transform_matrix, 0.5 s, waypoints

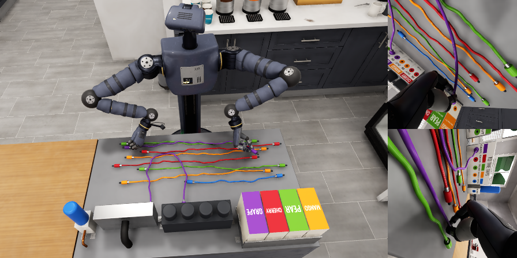R 319 -382 877, -8 -71 -70, 100 -9 -2, 0, tips 15 37 125, 16 55 126, 6 44 65, -10 41 58, -21 40 52. L 492 245 972, 51 76 -39, -38 61 69, 0, tips 15 -45 122, 16 -62 125, 6 -45 63, -10 -43 56, -22 -41 51. Base. Camera 1160 -130 2052, -61 8 -79, 15 99 -2
right matrix: 0.050 0.995 -0.084 0.319 0.701 -0.095 -0.707 -0.382 -0.712 -0.024 -0.702 0.877; gripper: 0.000; thumb: 0.015 0.037 0.125; index: 0.016 0.055 0.126; middle: 0.006 0.044 0.065; ring: -0.010 0.041 0.058; little: -0.021 0.040 0.052
left matrix: -0.771 -0.378 0.512 0.492 0.207 0.612 0.764 0.245 -0.602 0.695 -0.393 0.972; gripper: 0.000; thumb: 0.015 -0.045 0.122; index: 0.016 -0.062 0.125; middle: 0.006 -0.045 0.063; ring: -0.010 -0.043 0.056; little: -0.022 -0.041 0.051
base: 0.000 0.000 0.000

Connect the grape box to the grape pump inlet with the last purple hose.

right matrix: -0.033 0.986 -0.165 0.320 0.703 -0.095 -0.705 -0.382 -0.710 -0.140 -0.690 0.890; thumb: 0.018 0.066 0.112; index: 0.022 0.026 0.112; middle: 0.006 0.045 0.063; ring: -0.011 0.044 0.055; little: -0.021 0.040 0.053
left matrix: -0.764 -0.387 0.517 0.492 0.203 0.617 0.761 0.245 -0.613 0.686 -0.393 0.972; gripper: 0.002; thumb: 0.023 -0.085 0.092; index: 0.027 -0.010 0.089; ring: -0.011 -0.042 0.056; little: -0.021 -0.041 0.051
base: 0.001 0.000 0.001
